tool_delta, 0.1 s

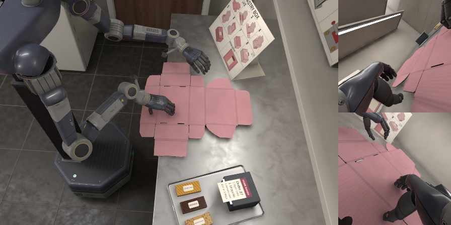R -13 1112 753, 14 99 -1, 98 -13 14, 84, tips 16 -2 125, 21 96 125, 4 96 125, -13 96 122, -27 93 108. L 188 1083 981, 56 72 -41, -40 67 63, 50, tips 15 -14 124, 21 -79 126, 4 -79 125, -12 -80 122, -28 -82 109. Base. Camera 1130, 2 83 56, 100 -2 0

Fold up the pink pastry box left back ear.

R500498501488498500499t500500500i500500500m500500500r500500500l499503498 L504507508500500500501t500500500i500500500r500500500 B500500500
